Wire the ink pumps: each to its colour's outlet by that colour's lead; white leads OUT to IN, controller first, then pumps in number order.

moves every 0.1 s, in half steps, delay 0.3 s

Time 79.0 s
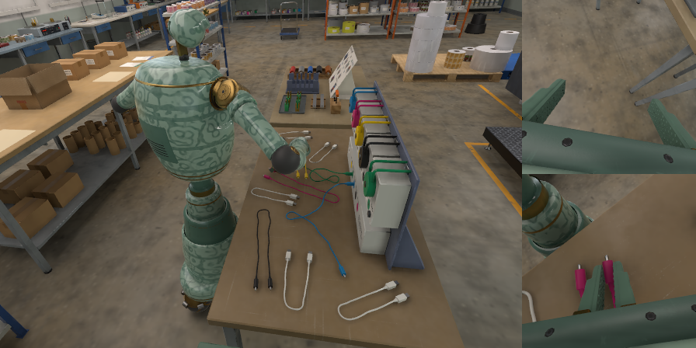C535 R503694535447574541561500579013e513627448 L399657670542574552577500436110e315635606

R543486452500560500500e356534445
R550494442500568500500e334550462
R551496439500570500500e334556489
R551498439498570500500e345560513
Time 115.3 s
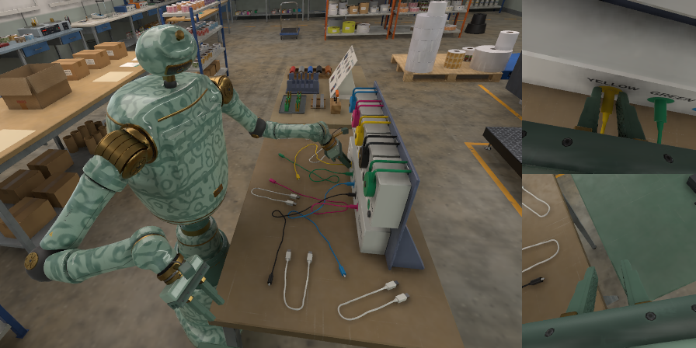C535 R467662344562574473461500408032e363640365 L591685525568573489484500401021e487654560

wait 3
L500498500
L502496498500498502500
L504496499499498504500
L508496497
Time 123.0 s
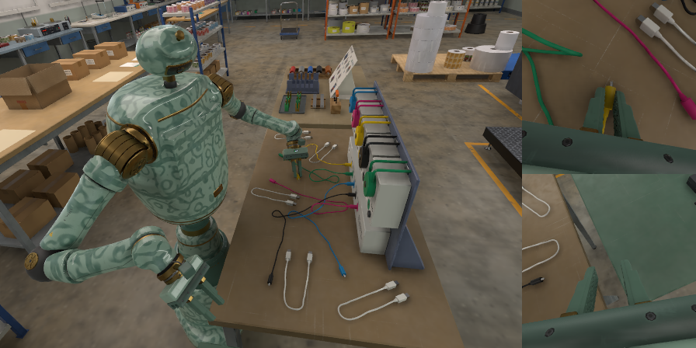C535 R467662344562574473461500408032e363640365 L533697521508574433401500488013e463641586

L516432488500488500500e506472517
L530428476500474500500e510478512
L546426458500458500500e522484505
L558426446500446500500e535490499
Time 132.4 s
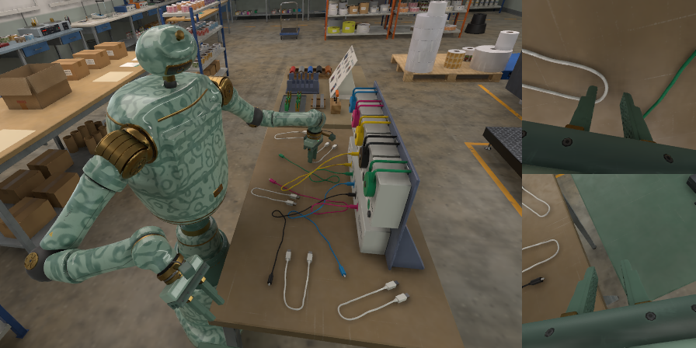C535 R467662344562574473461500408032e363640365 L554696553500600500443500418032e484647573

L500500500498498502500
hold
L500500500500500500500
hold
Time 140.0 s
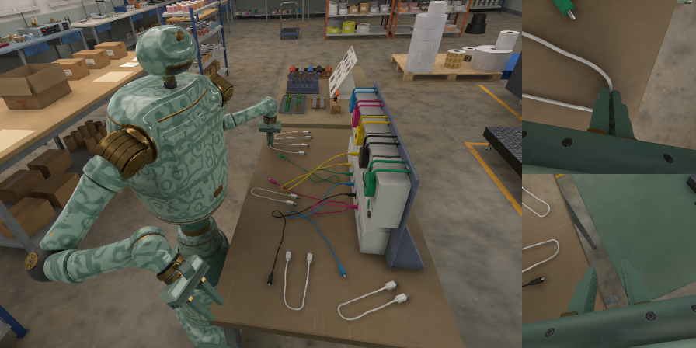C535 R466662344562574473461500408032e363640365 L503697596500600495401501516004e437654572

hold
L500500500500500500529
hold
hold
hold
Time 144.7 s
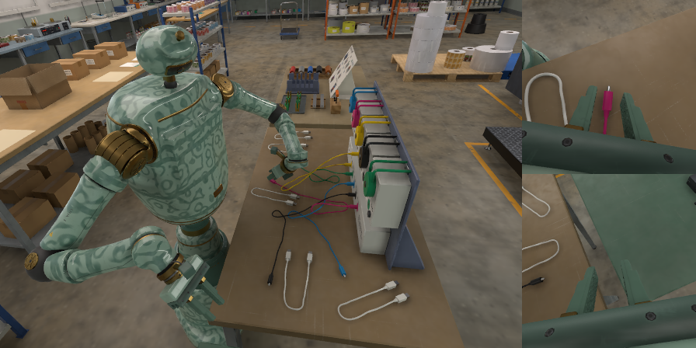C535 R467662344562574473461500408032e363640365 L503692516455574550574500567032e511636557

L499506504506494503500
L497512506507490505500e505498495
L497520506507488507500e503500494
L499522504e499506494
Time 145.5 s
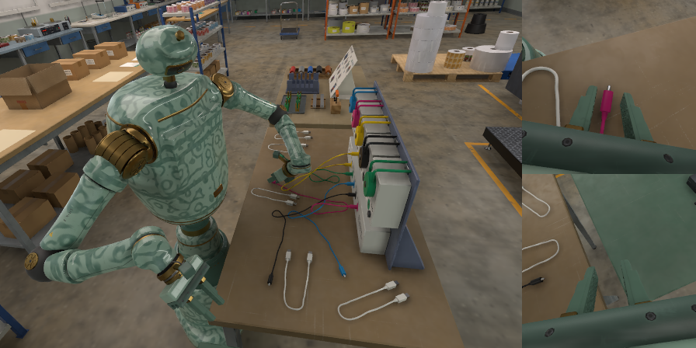C535 R467662344562574473461500408032e363640365 L502696517448569550569500573032e511637555

hold
hold
L500500500500500500468
hold
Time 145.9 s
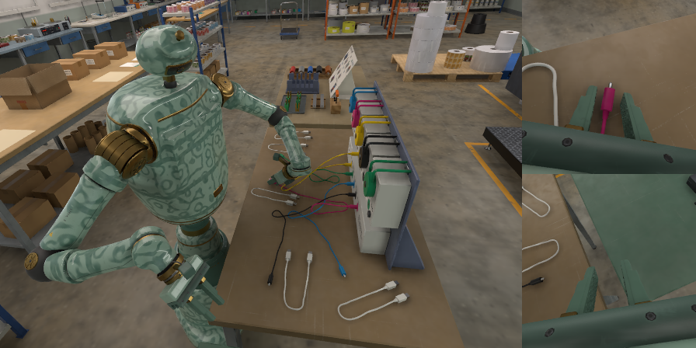C535 R467662344562574474461500408032e363640365 L502699517448569550569500573032e511638555

hold
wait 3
L498492500
L498482500
L498462500500498500500e523460507
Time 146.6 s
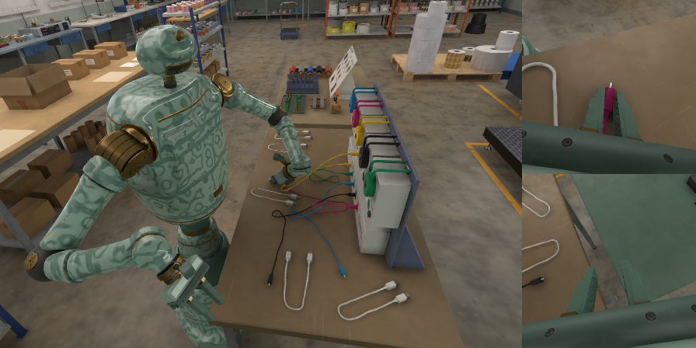C535 R467662344562574473461500408032e363640365 L502699517448569550569500573013e511638555

L497446495500494500500e533442507
L482444483502480502500e529444506
L462454468503464505500e517464506
L444468452505448507500
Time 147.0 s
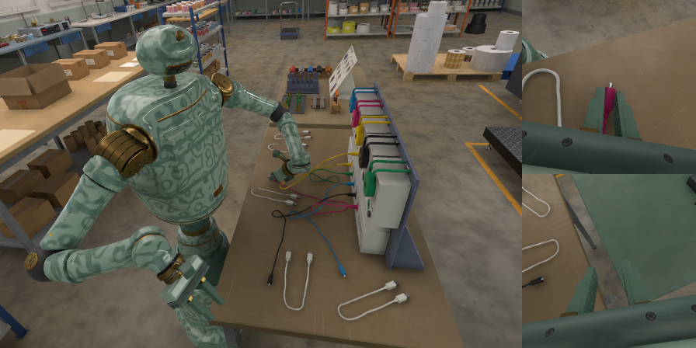C535 R467662344562574473461500408032e363640365 L502693517448570549568500573013e513634555

L432480440503438508500
L431486434503432508500
L433488428501428508500
L442486425501428508500e463522535
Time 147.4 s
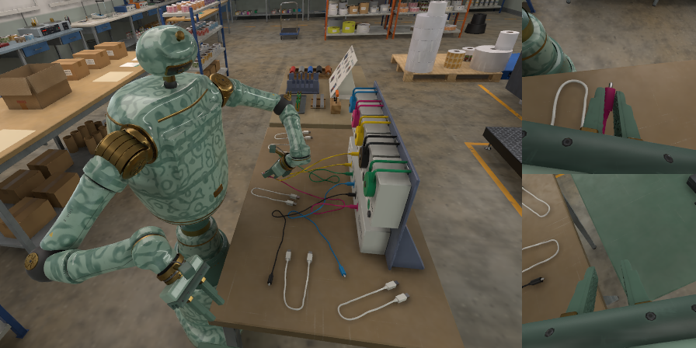C535 R467662344562574473461500408032e363640365 L493685509434567534545500589013e517626557

L452484423499428508500
L465484420499428508500
L475484418497428508500
L490478412495428505500
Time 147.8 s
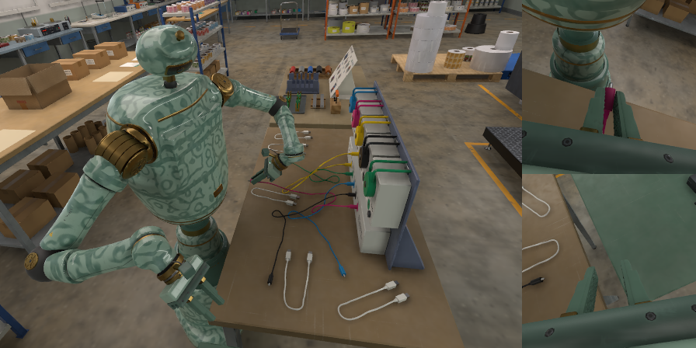C535 R467662344562574474461500408032e363640365 L480682494422562498497499600013e511630563

L505472406495428503500
L526464401495428503500
L545460397495430505500
L563454396491432505500
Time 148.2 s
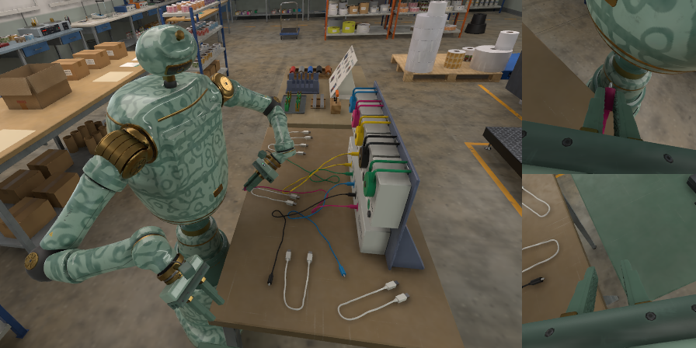C535 R467662344562574474461500408032e363640365 L477678477430558458449500586013e505632569

L577448400489432505500
L588442407487434504500
L597438417485434504500
L608438432484434502500
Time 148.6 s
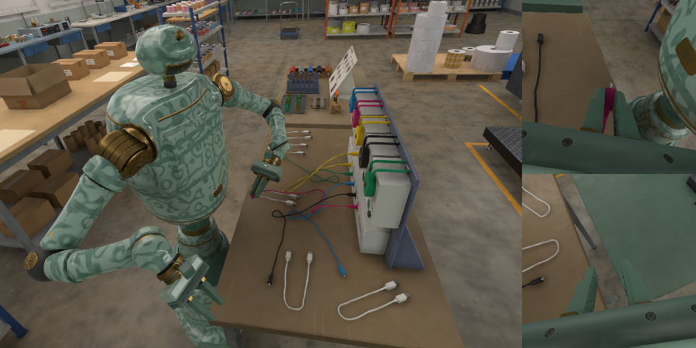C535 R467662344562574473461500408032e363640365 L487669456456553428414500552013e504635567

L616438452484432500500
L618442480486430498500
L618446507488428498500e459556476
L614454538492430499500e456550486
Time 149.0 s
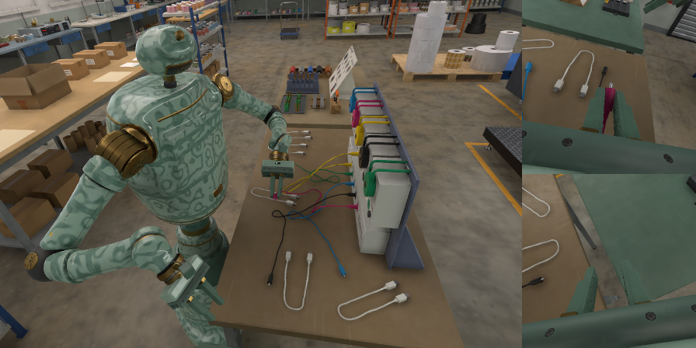C535 R467662344562574473461500408032e363640365 L507657440492544411400500509013e505640561

L608462564498432500500e463536493
L597474586506438501500e475514509
L587484603510442503500e484496524
L578492618513448508500e492478539
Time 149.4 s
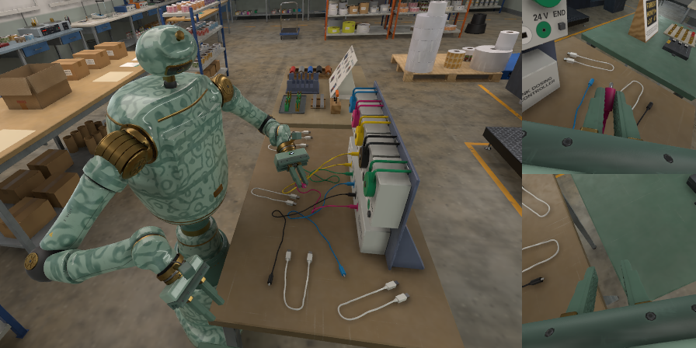C535 R467662344562574474461500408032e363640365 L530646443535538414408499462013e498649557

L573496627514452512500
L566498631516456516500
L562502632516458518500
L556502635514460518500
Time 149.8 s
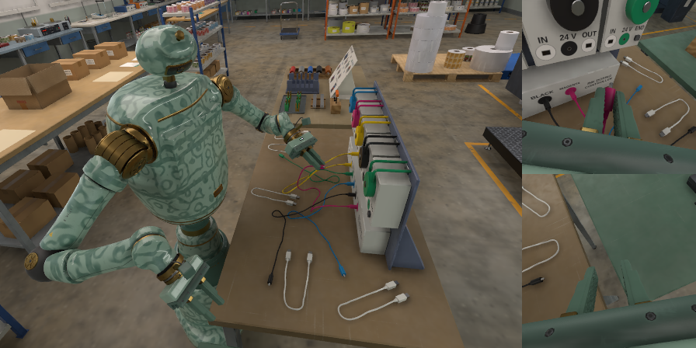C535 R467662344562574474461500408032e363640365 L547643465562545436428499430013e495648562

L550504636514460518500
L545504640513462522500
L541504637511464524500
L542506633509466521500e483424550
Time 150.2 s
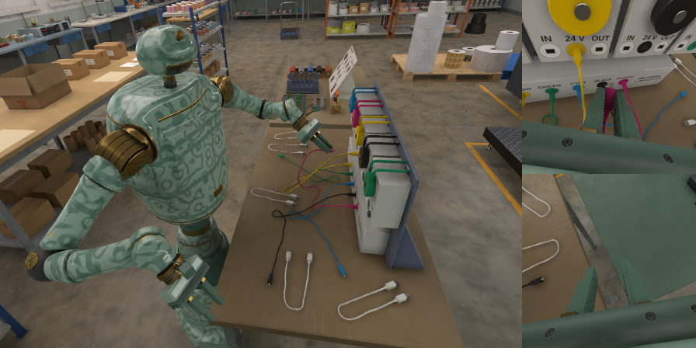C535 R467662344562574474461500408032e363640365 L559643491570558459451499413013e494638574

L542506621509468521500e489438535
L550510592508476517500
L557516556505484511500
L563522523
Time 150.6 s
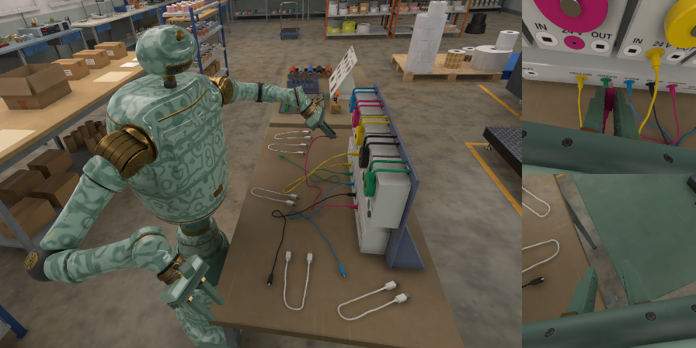C535 R467662344562574474461500408032e363640365 L567644518567571481473499404013e491621586

L561522500502496502500
L544516492
L525508491
L511502495500502498500
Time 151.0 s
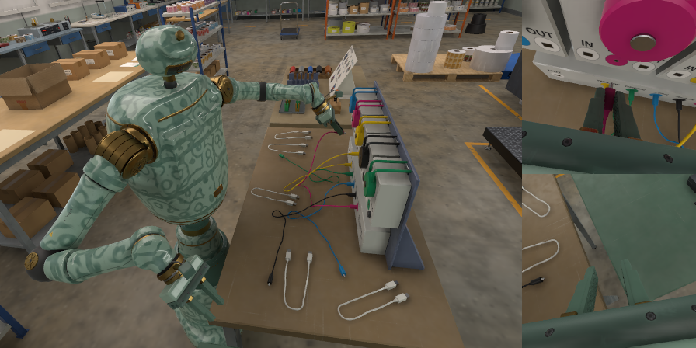C535 R467662344562574473461500408032e363640365 L579647528563577489483500401013e494620585

hold
hold
hold
L503500496
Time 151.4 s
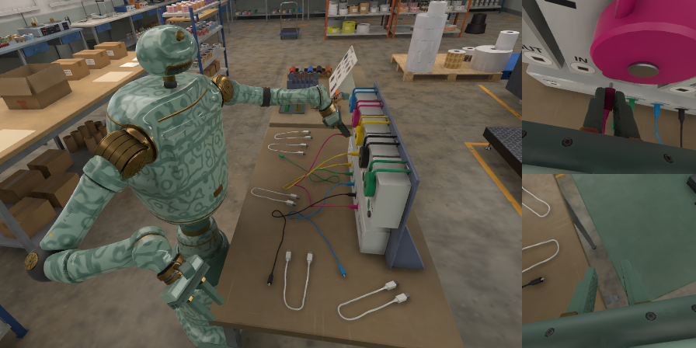C535 R467662344562574473461500408032e363640365 L585649527563577489484500401013e498625580

L505500495500498500500
L509500495
L510500497
L510500497
L508498497
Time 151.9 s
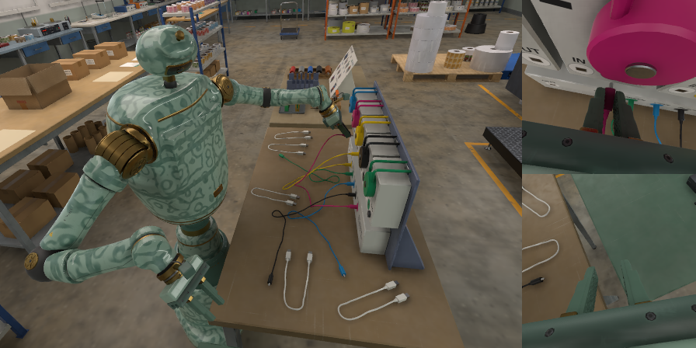C535 R467662344562574473461500408032e363640365 L585649527563577490484500401013e498626579

L508498497
L508500497
L510500497
L514498498
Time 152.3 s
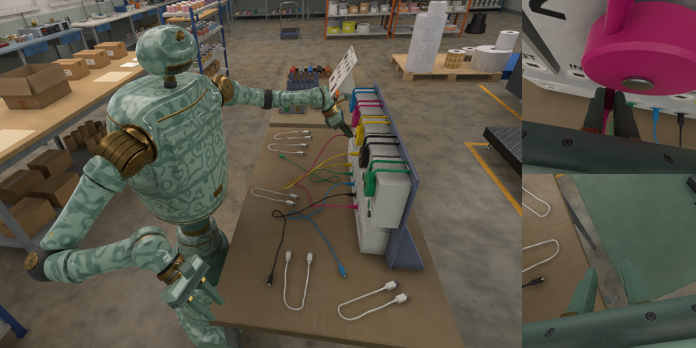C535 R467662344562574473461500408032e363640365 L587649526564577490484500401013e500627577

L517498496
L517498496
L519498495
L521498495
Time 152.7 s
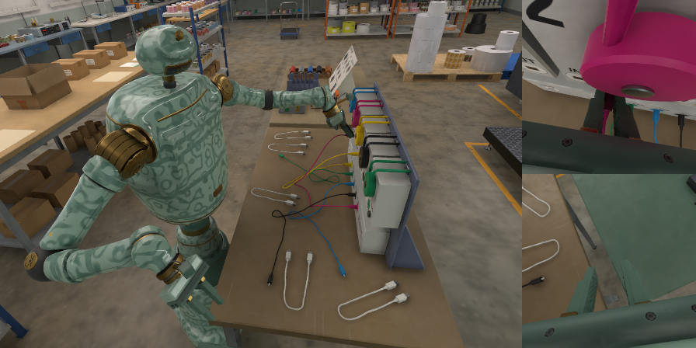C535 R466662344562574473461500408032e363640365 L588649526563577490485500401013e501628576

hold
L502500498500500498500
hold
hold
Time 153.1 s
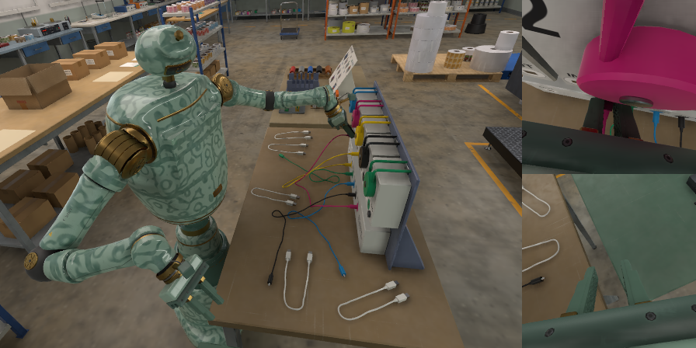C535 R466662345562574473461500408032e363640365 L590649526562578491485500401013e502628575

hold
hold
hold
L502500500500500500500
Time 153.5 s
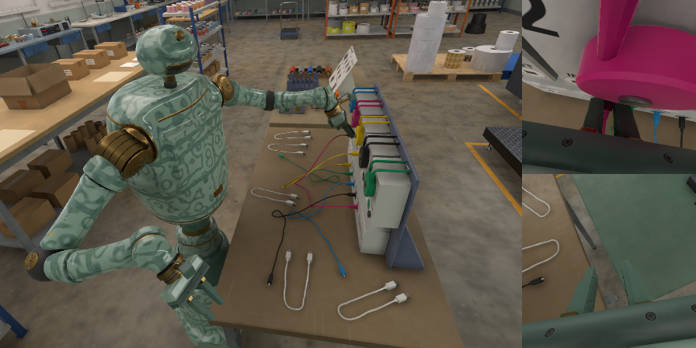C535 R466662344562574473461500408032e363640365 L590649526563577491485501401013e502628575

hold
hold
hold
L500500500
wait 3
L502500500500500500519
L502498500
L498496500
L492490501
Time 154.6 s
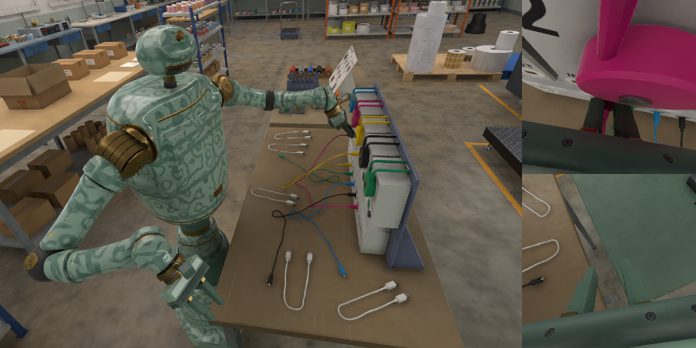C535 R466662344562574473461500408032e363640365 L590649526563577491485501401013e502628575

L479476503
L465462507
L444458512
L426458512
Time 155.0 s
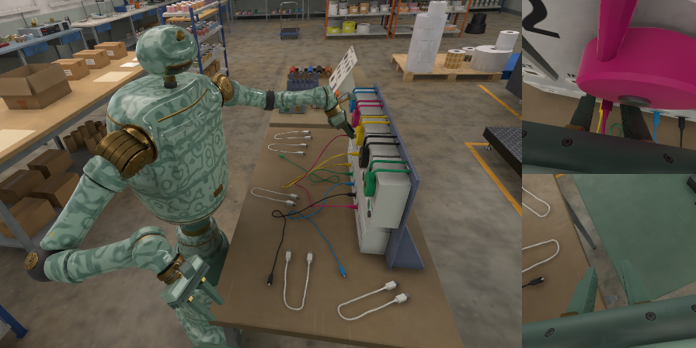C535 R467662344562574473461500408032e363640365 L589648526563577491485501401032e502627575

L413462500498504500500
L412466478498508500500e465430546
L421472442500516500500e494474511
L436478412500524502500e525526477
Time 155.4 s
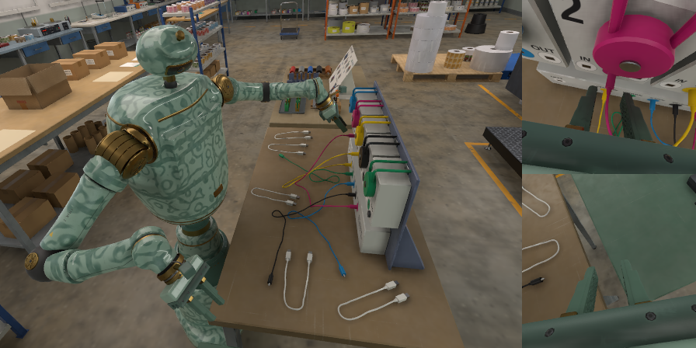C535 R467662344562574474461500408032e363640365 L578641528563577491485501401032e497618584

L445482391498528502500
L448484384498530500500
L452486382500530498500
L454492380500530500500
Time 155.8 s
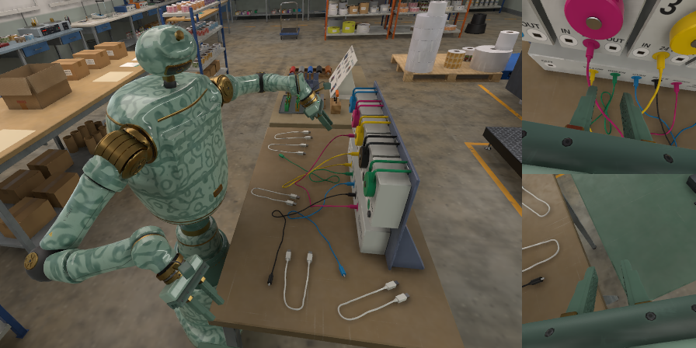C535 R466662344562574473461500408032e363640365 L562635517562577484474501403032e495612587

L458500381498530500500e554548407
L464508382498530500500e544548403
L470518381498530498500e534548402
L476524382498528498500e524546402
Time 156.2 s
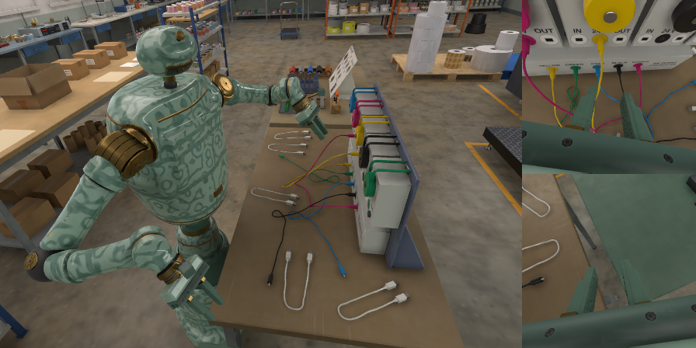C535 R466662344562574473461500408032e363640365 L552633494558577472455501411032e508623572

L482534384498528500500e511548407
L488540387498528500500e500548411
L493548390498526500500e491546418
L499554391498526500500e487540423
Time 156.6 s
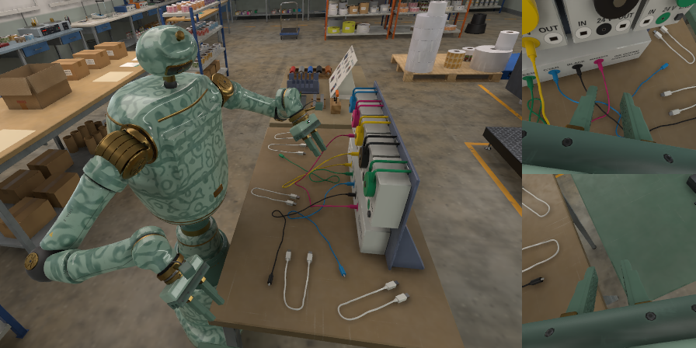C535 R467662344562574473461500408032e363640365 L546636469551576460438501422032e516633552

L507558396498526500500e484534429
L510562400498524500500
L514566403498522500500
L515568405498522498500
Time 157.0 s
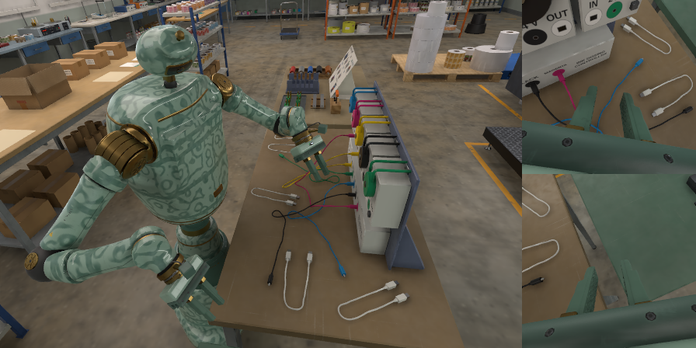C535 R467662344562574473461500408032e363640365 L545646445542576450424500435032e515642533

L519570408496522497500
L521572410496522499500
L522572412498520500500
L524574415498520500500
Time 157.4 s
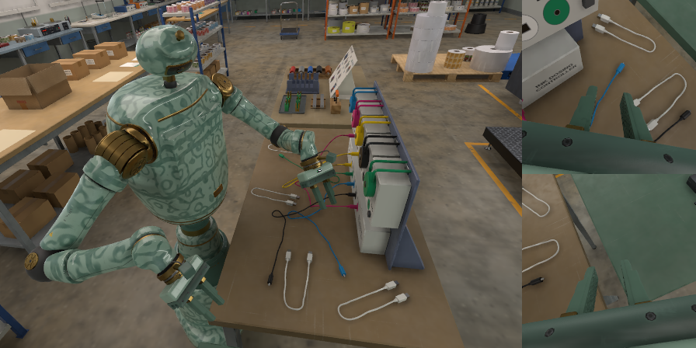C535 R467662344562574473461500408032e363640365 L547659424533576444414500449032e512646519

L522576426498518500500
L518578444498514500500
L513574467
L508568489498502498500
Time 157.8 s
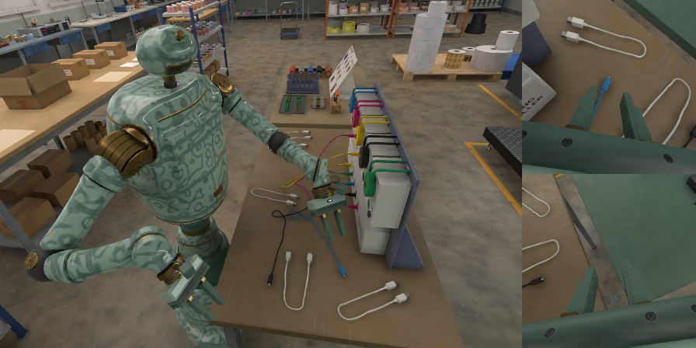C535 R467662344562574473461500408032e363640365 L552674404524575438407500464032e511644503

L506548503
L503528506
L502510502
hold
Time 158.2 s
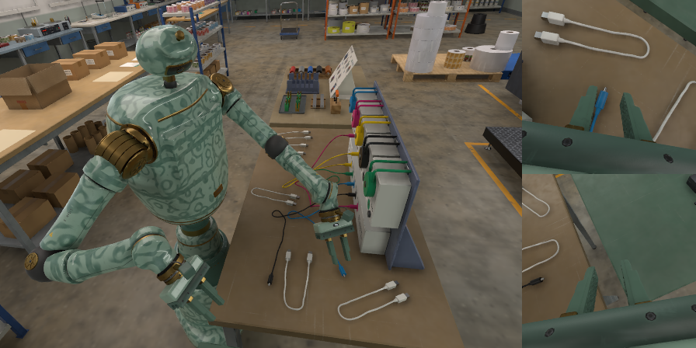C535 R467662344562574473461500408032e363640365 L554688395520575436404500471032e507642492

hold
hold
L502502502500500500503
L502506502
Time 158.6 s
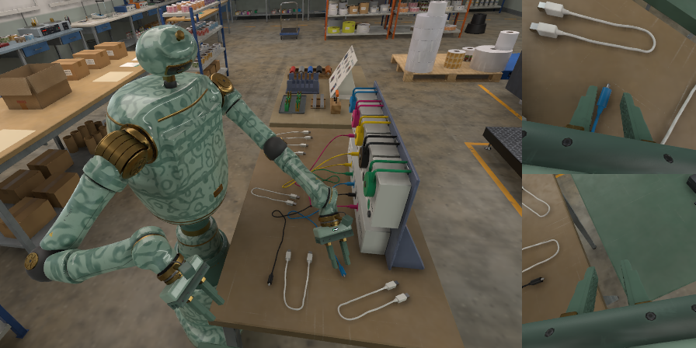C535 R467662344562574474461500408032e363640365 L555692395520574436405500470032e506642492

L502512502
L504518503
L504520503502500502500
L502516500
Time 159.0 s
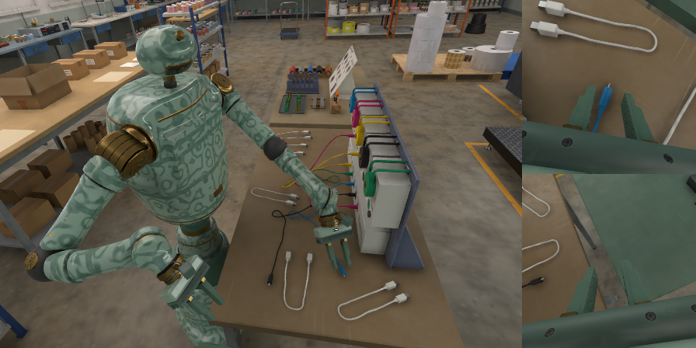C535 R467662344562574474461500408032e363640365 L555693396520574436405500470035e506642492

L500512500
hold
L500502502
hold
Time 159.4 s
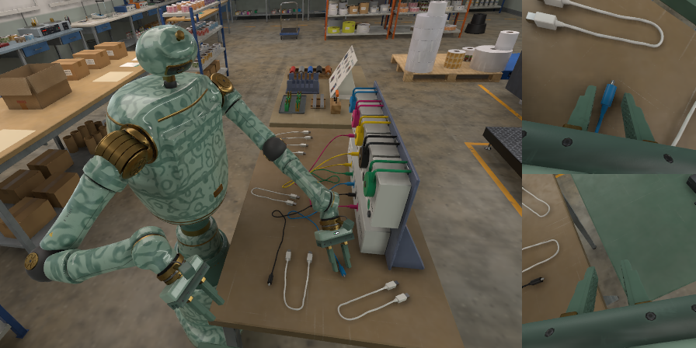C535 R467662344562574474461500408032e363640365 L556697396519575437405499470035e506642490

L500500500500500500465
hold
hold
hold
hold
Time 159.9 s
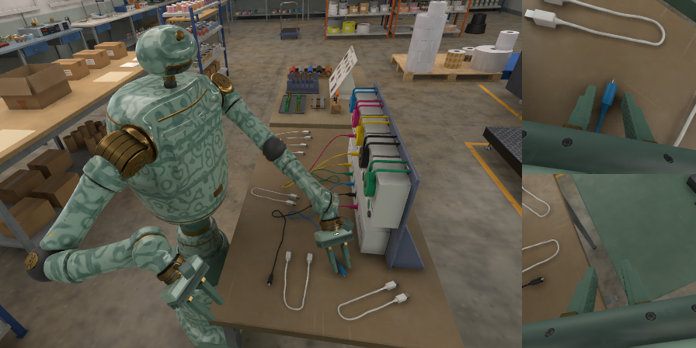C535 R467662344562574473461500408032e363640365 L556698396519575437405500470033e505642489

hold
L500490502
L500480502
L495462503
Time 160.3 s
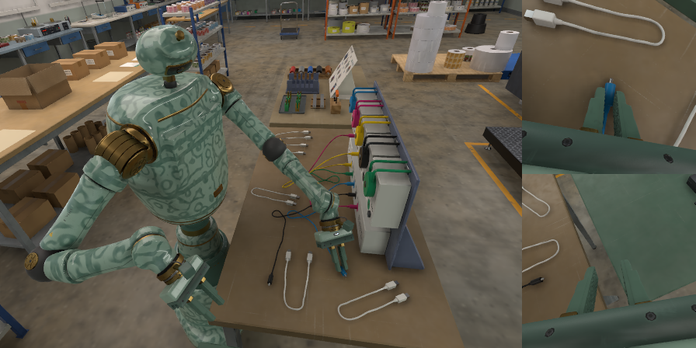C535 R467662344562574474461500408032e363640365 L556698396519575437405499470013e505642489

L485448504502500500500
L462452513508498503500
L434464523516498504500
L406482537521496507500
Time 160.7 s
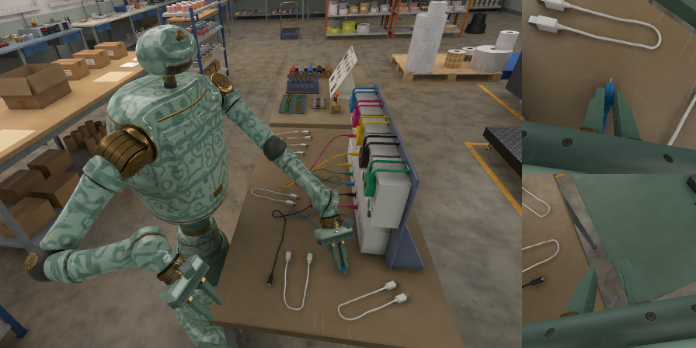C535 R467662344562574474461500408032e363640365 L555694396520575437405500470013e506642491

L388494547523494507500
L381494556525494510500e483532532
L390486565523492509500e486526530
L407476574519490509500e487522535
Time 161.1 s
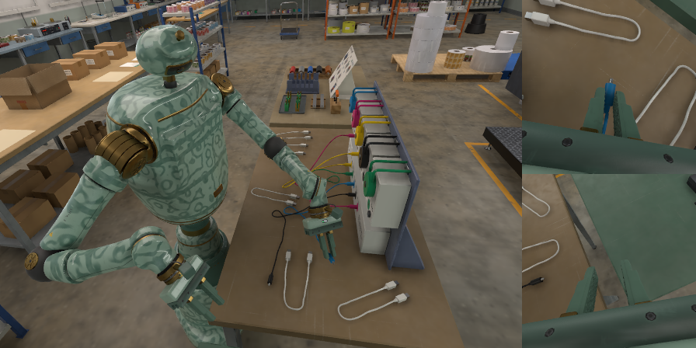C535 R467662344562574474461500408032e363640365 L543686401519581444405500468013e506646498

L426462580513488506500
L457444587508484503500
L483428591500482500500
L508416590494482499500
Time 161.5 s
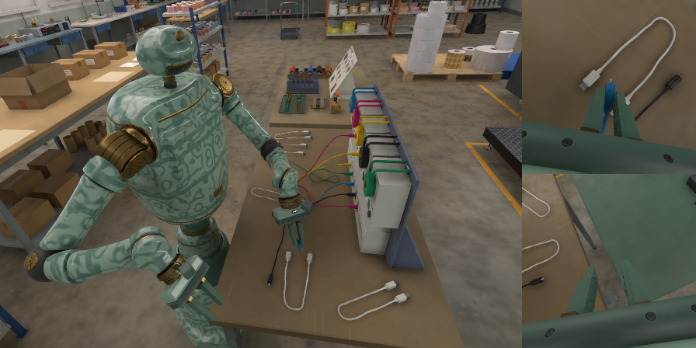C535 R467662344562574474461500408032e363640365 L520683414517589458407500462013e503653506

L522410588492480497500
L537408584489480494500
L549408580487480492500
L558406579485482490500
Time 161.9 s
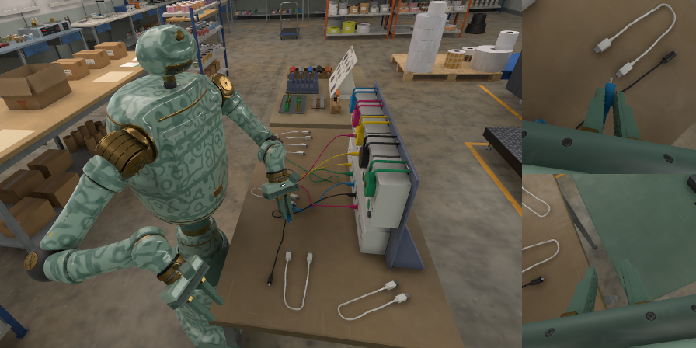C535 R467662344562574474461500408032e363640365 L515669432522589460412500452013e504653518

L562406577486480488500
L566408578484480488500e523454570
L570410576484480488500e513460568
L574414577486480486500e505464565
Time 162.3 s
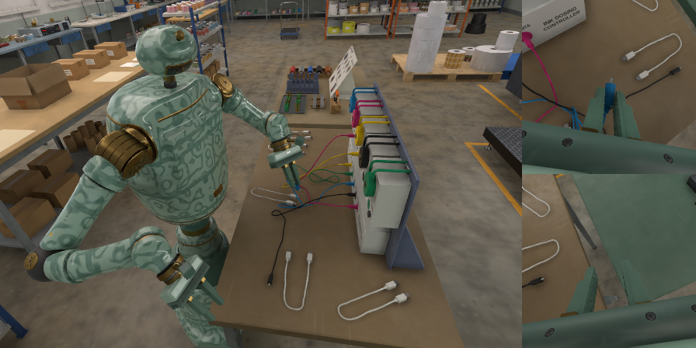C535 R467662344562574474461500408032e363640365 L524649449533583456420500440013e512645532

L578416580486480484500e497468564
L580422580486480484500e490478559
L582426580486478484500e487486551
L585434587486478484500e481490546
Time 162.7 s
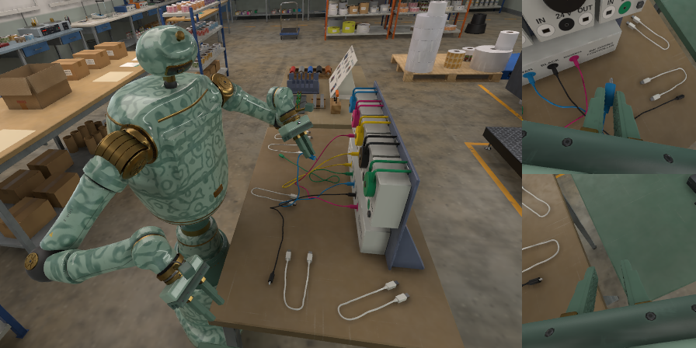C535 R467662344562574474461500408032e363640365 L538631465547574452429500429013e515636546

L584446593488478484500e476498543
L581460598492478485500e472506539
L574476603493476489500e469514532
L563498610497476494500e461520531
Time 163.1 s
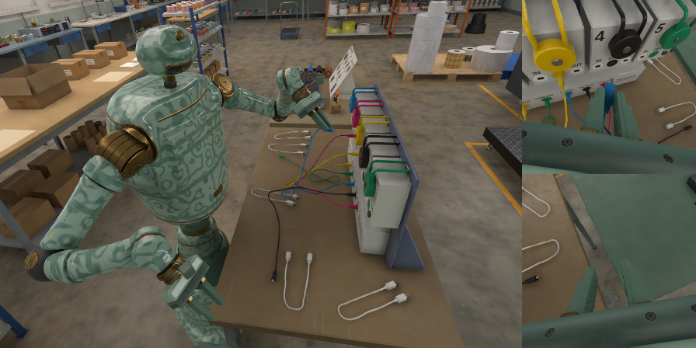C535 R467662344562574474461500408032e363640365 L554615483562564453440499420013e513633558

L551518614500478498500e455524530
L534542618503480505500e449528531
L522560618505482509500e445532529
L512568617506484513500e444532522
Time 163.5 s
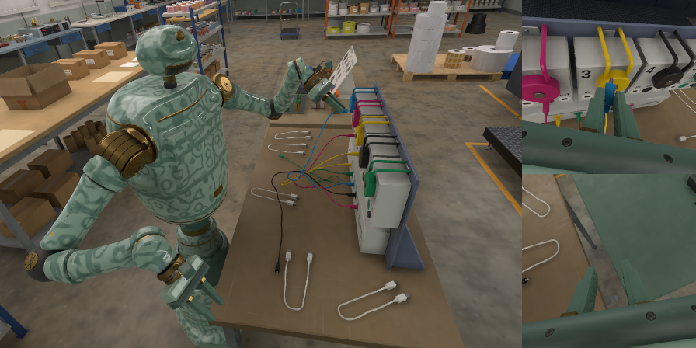C535 R467662344562574474461500408032e363640365 L570609504573556461453499412013e506635565

L506572614506484515500e447530515
L502578613506484517500e450528509
L500582613506484517500e457526506
L501580609506486517500e463522503
